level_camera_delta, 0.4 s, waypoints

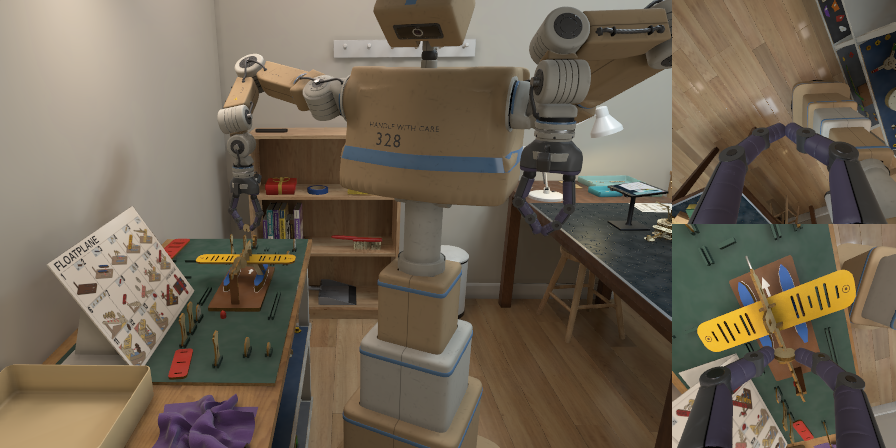R -265 466 1409, 0 100 0, 91 0 -41, 19, tips 0 -18 146, 0 18 146. L 345 275 811, 0 100 0, -88 0 47, 0, tips 0 9 145, 0 -5 146. Base. Camera 667, 0 31 95, 100 1 0

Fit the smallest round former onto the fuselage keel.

R500500500500500500485t500510496i500487495 L500500499500500500501t500498499i500504498 B568533478
